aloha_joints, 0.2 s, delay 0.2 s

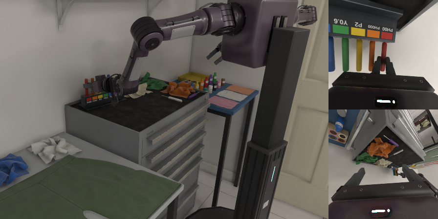R joints 66 94 -86 132 -31 10 64, 404 -188 1159, 35 66 -67, -88 47 0, 110. L joints 63 76 -120 89 43 -28 91, 570 515 1077, 93 26 -24, -27 96 0, 13. Torso joints 931. Base. Camera -652 1168 1545, 67 -64 -39, -67 -74 7
[1.103, 1.327, -2.087, 1.553, 0.746, -0.490, 1.595, 0.12, 1.150, 1.637, -1.496, 2.305, -0.538, 0.171, 1.117, 1.00, 0.931, 0.000, 0.000, 0.000]

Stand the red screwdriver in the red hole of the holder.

[1.103, 1.327, -2.086, 1.554, 0.745, -0.490, 1.596, 0.22, 1.150, 1.637, -1.496, 2.305, -0.538, 0.171, 1.117, 1.00, 0.931, 0.000, 0.000, 0.000]
